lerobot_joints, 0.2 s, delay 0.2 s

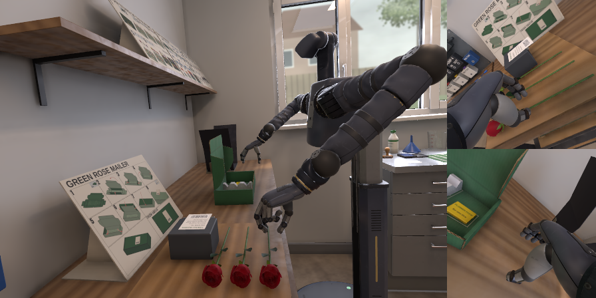R joints 19 97 -51 131 27 -37 73, 411 -377 104, 8 0 -100, 100 -1 8, 80, tips 15 -1 124, 21 94 125, 4 94 125, -12 94 122, -28 95 107. L joints 60 115 -104 117 4 -2 80, 325 524 83, 17 -1 -98, -98 0 -17, 23, tips 15 -28 124, 23 -66 125, 6 -66 125, -10 -40 66, -21 -39 59. Torso joints 772. Base. Camera 340 1214 393, 15 -98 -13, -99 -14 -8
{"right_j1.pos": 18.6, "right_j2.pos": 97.1, "right_j3.pos": -50.5, "right_j4.pos": 130.8, "right_j5.pos": 27.2, "right_j6.pos": -37.3, "right_j7.pos": 72.8, "right_grip.pos": 83, "right_thumb_x.pos": 14.9, "right_thumb_y.pos": -0.8, "right_thumb_z.pos": 124.4, "right_index_x.pos": 20.8, "right_index_y.pos": 93.8, "right_index_z.pos": 125.5, "right_middle_x.pos": 3.8, "right_middle_y.pos": 94.3, "right_middle_z.pos": 125.4, "right_ring_x.pos": -12.5, "right_ring_y.pos": 94.3, "right_ring_z.pos": 122.0, "right_little_x.pos": -28.1, "right_little_y.pos": 95.1, "right_little_z.pos": 107.0, "left_j1.pos": 59.9, "left_j2.pos": 115.0, "left_j3.pos": -104.2, "left_j4.pos": 116.6, "left_j5.pos": 3.6, "left_j6.pos": -2.0, "left_j7.pos": 80.4, "left_grip.pos": 24, "left_thumb_x.pos": 15.1, "left_thumb_y.pos": -27.8, "left_thumb_z.pos": 124.0, "left_index_x.pos": 23.4, "left_index_y.pos": -65.7, "left_index_z.pos": 125.0, "left_middle_x.pos": 6.4, "left_middle_y.pos": -66.4, "left_middle_z.pos": 125.4, "left_ring_x.pos": -9.7, "left_ring_y.pos": -40.1, "left_ring_z.pos": 66.3, "left_little_x.pos": -21.4, "left_little_y.pos": -39.4, "left_little_z.pos": 59.5, "t1.pos": 772.3, "forward.pos": 0.0, "left.pos": 0.0, "turn_left.pos": 0.0}

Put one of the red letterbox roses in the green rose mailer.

{"right_j1.pos": 18.6, "right_j2.pos": 97.0, "right_j3.pos": -50.5, "right_j4.pos": 130.8, "right_j5.pos": 27.2, "right_j6.pos": -37.5, "right_j7.pos": 72.8, "right_grip.pos": 83, "right_thumb_x.pos": 15.0, "right_thumb_y.pos": -0.3, "right_thumb_z.pos": 124.4, "right_index_x.pos": 20.8, "right_index_y.pos": 94.0, "right_index_z.pos": 125.4, "right_middle_x.pos": 3.8, "right_middle_y.pos": 94.5, "right_middle_z.pos": 125.4, "right_ring_x.pos": -12.4, "right_ring_y.pos": 94.5, "right_ring_z.pos": 121.9, "right_little_x.pos": -28.2, "right_little_y.pos": 95.3, "right_little_z.pos": 107.0, "left_j1.pos": 61.7, "left_j2.pos": 114.0, "left_j3.pos": -106.0, "left_j4.pos": 116.0, "left_j5.pos": 3.4, "left_j6.pos": -2.7, "left_j7.pos": 80.2, "left_grip.pos": 24, "left_thumb_x.pos": 15.1, "left_thumb_y.pos": -27.2, "left_thumb_z.pos": 124.1, "left_index_x.pos": 23.9, "left_index_y.pos": -66.0, "left_index_z.pos": 125.1, "left_middle_x.pos": 6.4, "left_middle_y.pos": -66.3, "left_middle_z.pos": 125.5, "left_ring_x.pos": -9.8, "left_ring_y.pos": -40.0, "left_ring_z.pos": 66.6, "left_little_x.pos": -21.8, "left_little_y.pos": -39.3, "left_little_z.pos": 59.6, "t1.pos": 772.1, "forward.pos": 0.0, "left.pos": 0.0, "turn_left.pos": 0.0}
